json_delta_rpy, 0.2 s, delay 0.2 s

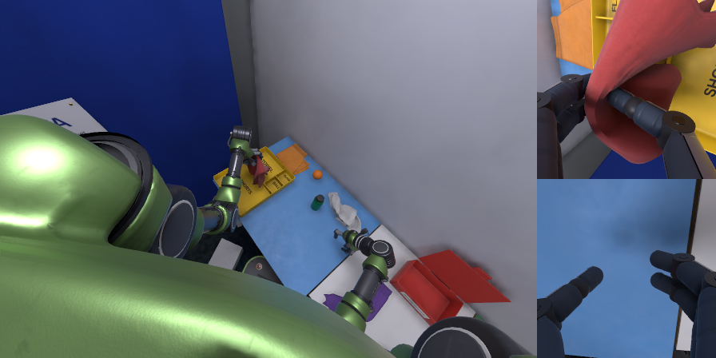R 389 -223 92, 6 12 -99, -47 -87 -14, 44, tips 0 -31 145, 12 30 146, -12 30 146. L 575 326 211, 43 -24 -87, -76 42 -50, 3, tips 0 -8 140, 12 -28 146, -12 -29 146. Base. Camera 94 28 1001, 45 21 -87, 42 -91 0

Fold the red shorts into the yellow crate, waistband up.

{"left": {"position": {"x": 2.5, "y": 5.6, "z": -0.7}, "rotation": {"roll": 0.2, "pitch": 0.3, "yaw": 0.5}, "grip": 0.00}}
